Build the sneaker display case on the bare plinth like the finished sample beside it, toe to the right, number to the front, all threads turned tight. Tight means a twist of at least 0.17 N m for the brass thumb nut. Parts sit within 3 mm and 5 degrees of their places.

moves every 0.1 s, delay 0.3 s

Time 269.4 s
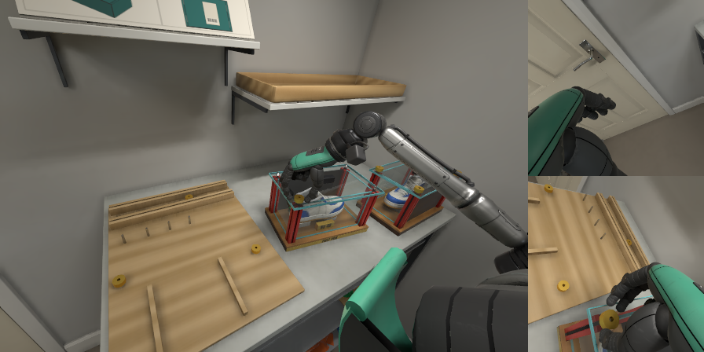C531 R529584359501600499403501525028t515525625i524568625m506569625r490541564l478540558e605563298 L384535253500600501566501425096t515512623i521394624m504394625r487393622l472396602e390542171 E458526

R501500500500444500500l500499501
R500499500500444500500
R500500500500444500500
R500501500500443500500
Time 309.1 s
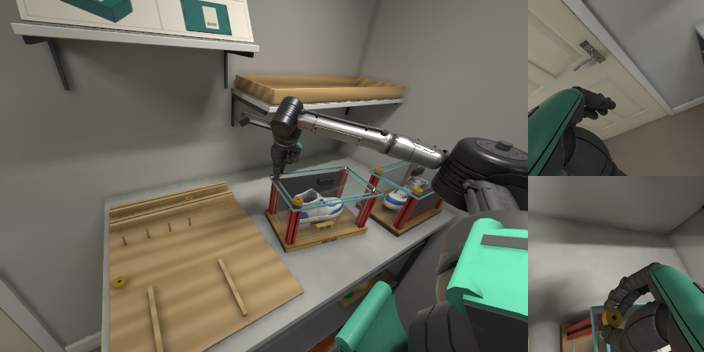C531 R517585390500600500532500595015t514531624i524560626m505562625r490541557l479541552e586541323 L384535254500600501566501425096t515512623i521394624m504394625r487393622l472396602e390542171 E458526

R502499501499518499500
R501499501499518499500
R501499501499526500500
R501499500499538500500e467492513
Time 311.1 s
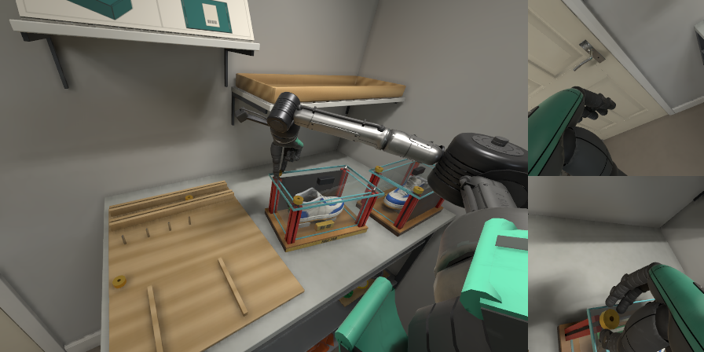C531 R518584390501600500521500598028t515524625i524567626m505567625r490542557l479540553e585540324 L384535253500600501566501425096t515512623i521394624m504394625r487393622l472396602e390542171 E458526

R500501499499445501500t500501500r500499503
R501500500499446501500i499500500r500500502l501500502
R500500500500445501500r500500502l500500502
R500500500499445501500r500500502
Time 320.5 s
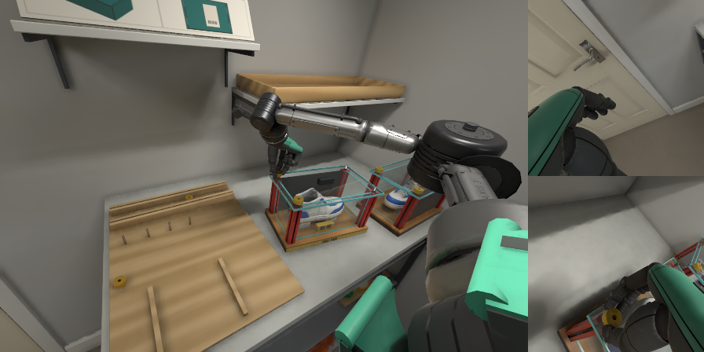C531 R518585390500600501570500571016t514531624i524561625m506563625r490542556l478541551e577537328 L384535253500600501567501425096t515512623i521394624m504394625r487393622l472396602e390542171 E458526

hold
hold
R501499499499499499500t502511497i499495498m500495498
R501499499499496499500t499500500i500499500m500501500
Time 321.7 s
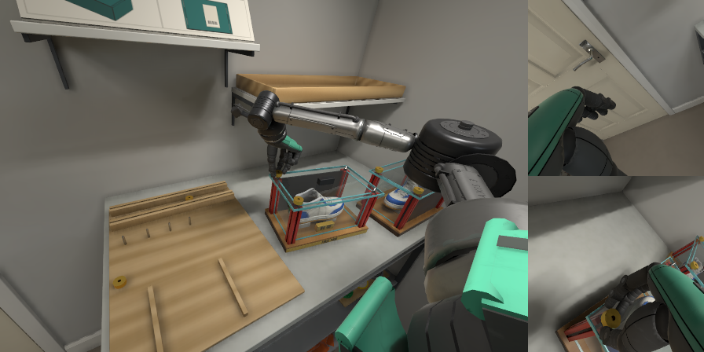C531 R518585390501600499558500582023t515528625i524565626m506566625r490542556l478542551e575537329 L384535253500600501566501425096t515512623i521394624m504394625r487393622l472396602e390542171 E458526

R500500500499442500500l500500503
R500500500499443501500t500501500r500500502l500500502
R500500500499445501500r500500502l500500502
R500500500500446502500
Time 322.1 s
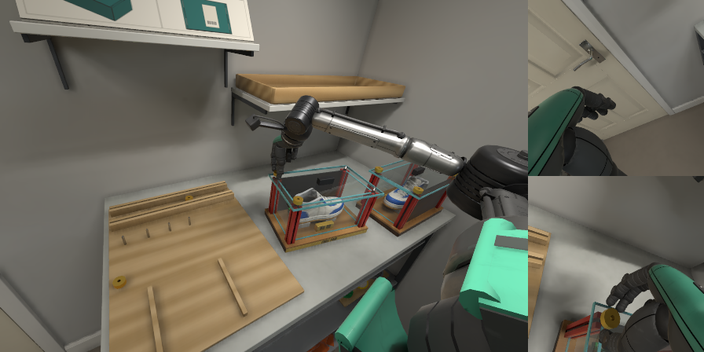C531 R517585390502600499481501598029t515525625i524568626m506568625r490540564l479539557e591543319 L384535254500600501566501425096t515512623i521394624m504394625r487393622l472396602e390542171 E458526

R500500500500446502500
R501500500499445501500
R500500500499443500500e470486523 Le499500500
R500501500499442501500
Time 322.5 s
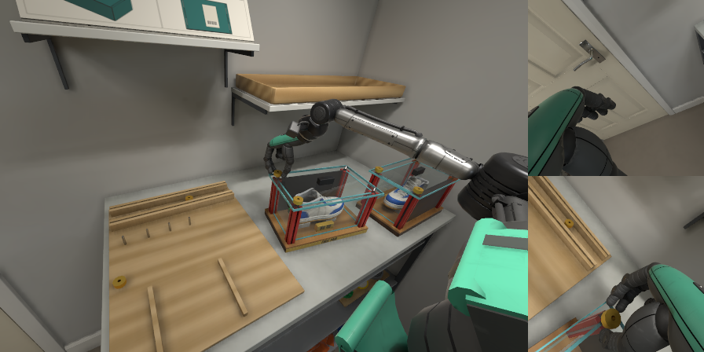C531 R517585390502600499419502558028t515525625i523568626m507568625r490540566l479539559e594544316 L384535253500600501567501425096t515512623i521394624m504394625r487393622l472396602e390542171 E458526

R500499501500455501500
R499501499500477501500
R500500499
R501500499500499500500
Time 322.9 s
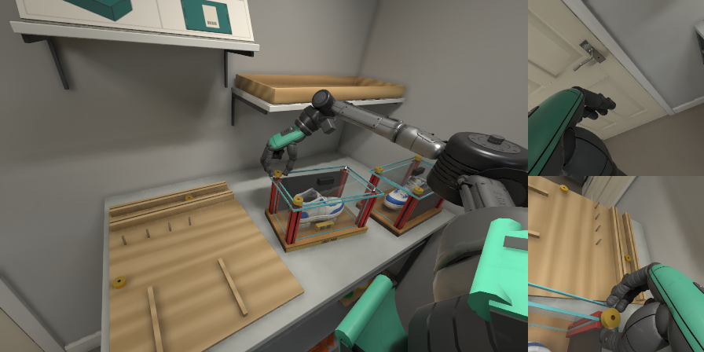C531 R518585390501600499401501485028t515525625i523568626m507568625r490540566l479539559e584540324 L384535254500600501567501425096t515512623i521394624m504394625r487393622l472396602e390542171 E458526

hold
hold
R500500500500501500500t500504500i500496500m500496500
R500499500500502500500t500506500i500494500m500495500
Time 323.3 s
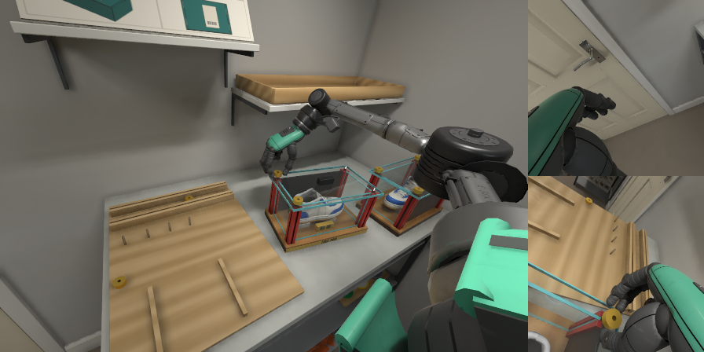C531 R518586390501600499404501473028t515525625i523568626m507568625r490540566l479539559e579539327 L384535254500600501567501425096t515512623i521394624m504394625r487393622l472396602e390542171 E458526

R501499500i500494500m500495500
R500499500500502500500t500501500i500494500m500495500
R500500500500506500500t500502499i500498499m500499499
R500500500500512500500t501510497i499495498m500496498r500500499
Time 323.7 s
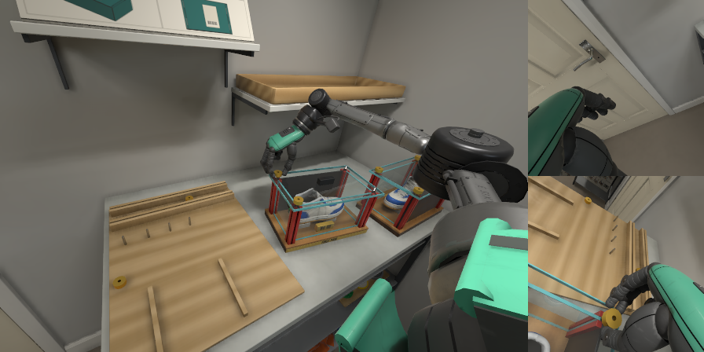C531 R518585390501600499403501475021t515528625i523564626m507564626r490540566l479539559e579539327 L384536254500600501567501425096t515512623i521394624m504394625r487393622l472396602e390542171 E458526

R501500500500527500500t502519494i499493497m499493496r500500497l500500498
R500499500501542500500t503521494i499491498m499492497
R500499500501551500500i499491497r500500497l501500497
R500499500501553500500t503519494i498490497m500492497r500500497
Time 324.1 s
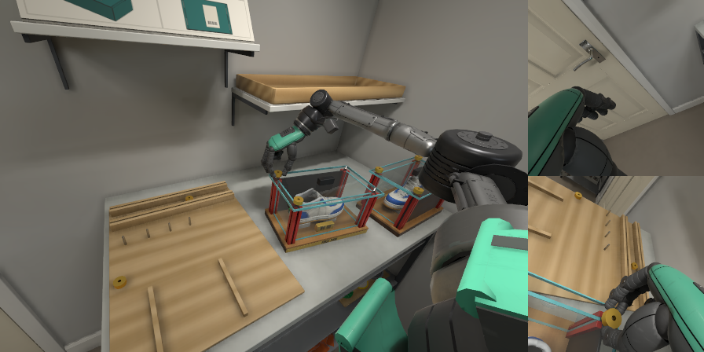C531 R518586390501600499401501486019t514529624i524562625m507563625r490540566l479539559e581539326 L384536254500600501567501425096t515512623i521394624m504394625r487393622l472396602e390542171 E458526

R499499500500553500500t503520493i497489496m500491496r500500497l501501498
R499499500500552500500r500500497l500500498
R499499501501553501500r500500497l500500498
R500499501501553500500l500500498
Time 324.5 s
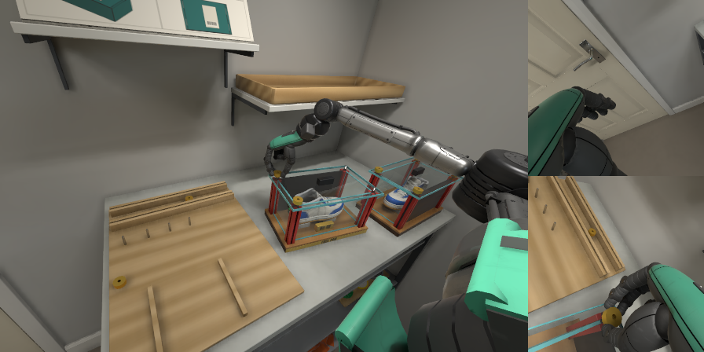C531 R518586390501600499415502552016t515531624i524562626m506562625r490540562l479540556e593543318 L384535254500600501567501425096t515512623i521394624m504394625r487393622l472396602e390542171 E458526

R500499501500553500500t503521493r500501497l500501498
R500499501500553500500
R500499501500553499500e471485523 Le499500500
R500499500500554499500m500492497r499501499l500501499
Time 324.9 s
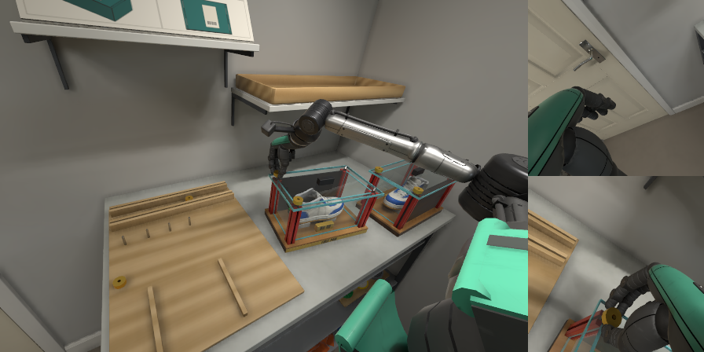C531 R517586390500600499470501595016t515531624i523562625m506562625r490540559l479540553e595544316 L384535254500600501567501425096t515512623i521394624m504394625r487393622l472396602e390542171 E458526

R501498500500554499500
R501499500500554499500
R501499500499553499500r500502499l500500499e454487521
R501499500499550499500
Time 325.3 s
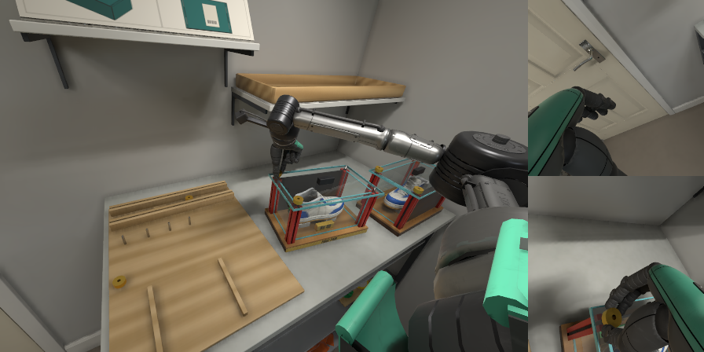C531 R518585390499600500541500591016t514531624i523562625m506562625r490541557l478541552e585539324 L384535253500600501566501425096t515512623i521394624m504394625r487393622l472396602e390542171 E458526

R501499499499533499500
R501499499499515499500
hold
hold
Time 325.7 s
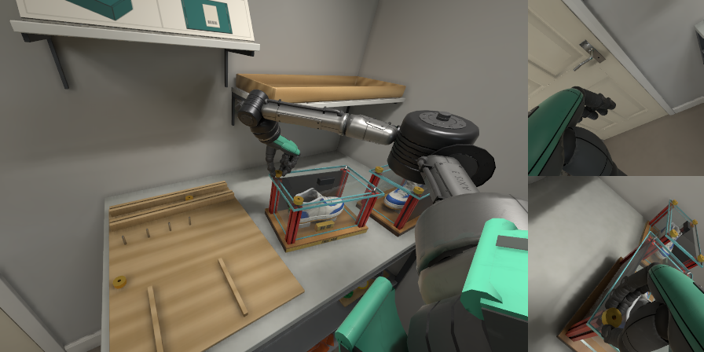C531 R518586390500600501589500545016t514531624i523562625m506562625r490543556l478542551e568535331 L384535253500600501566501425096t515512623i521394624m504394625r487393622l472396602e390542171 E458526

hold
R501498499500498499500t501511497i499494498m500496498
R501498499500495499500t499500500i500499500m500500501
R501497499500489500500t500499500i500501500m500501500
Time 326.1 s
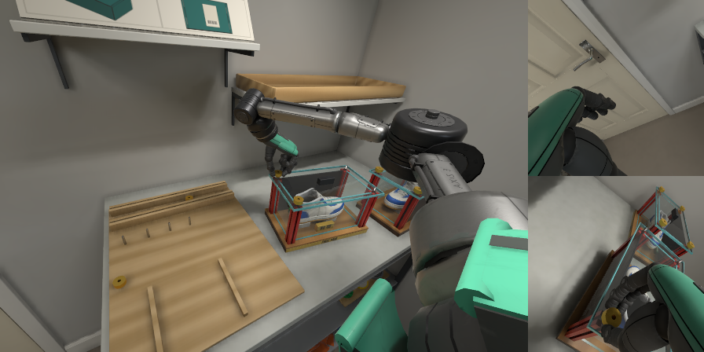C531 R518586390500600500592500539016t515531624i523562625m506562625r490543556l478541551e565535332 L384535253500600501566501425096t515512623i521394624m504394625r487393622l472396602e390542170 E458526

R501496500500482500500t500499500i500502500m500502500
R500497500500466501500t500499499m500503499
R500498500500452500500t500498500i500503500m500503500e540507484
R500499500499443500500t500496500i500504500m500504500 Le499503503
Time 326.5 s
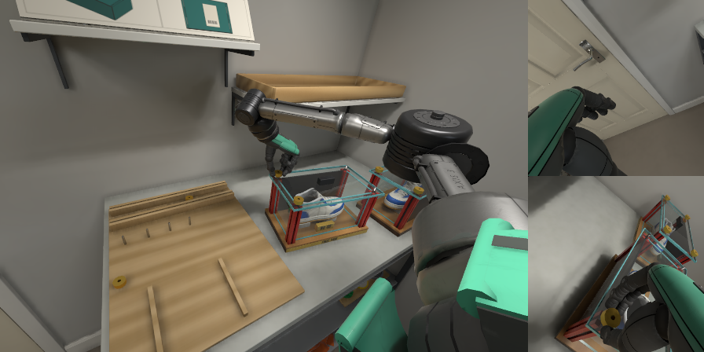C531 R518585390501600500588499548020t515529625i524564626m506563625r490543556l478541551e567535332 L384535253500600501566501425096t515512623i521394624m504394625r487393622l472396602e390542170 E458526

R501500500499441500500
R500501500500441501500r500499502l500499501
R500499500500442501500t500499500r500498504l500499504
R500499499500442501500t500501500r500499503l500499503
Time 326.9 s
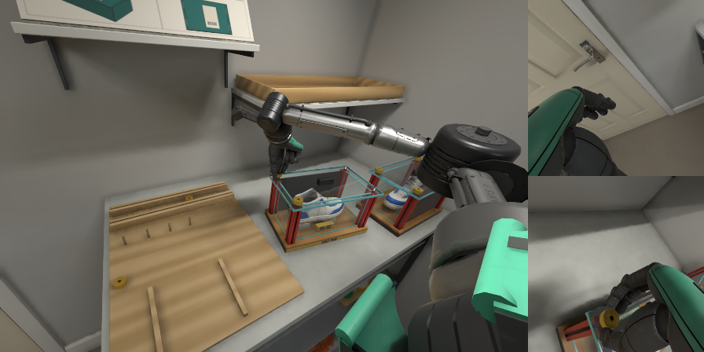C531 R518584390501600499540500592026t515526625i523567626m506567625r490543556l478541551e580537326 L384535253500600501567501425096t515512623i521394624m504394625r487393622l472396602e390542171 E458526

R501499499500443501500t500501500r500499506l501499505
R500500500500445501500
R500500501500446501500r500500504l500500503
R500501501499446501500r500500502l500500502
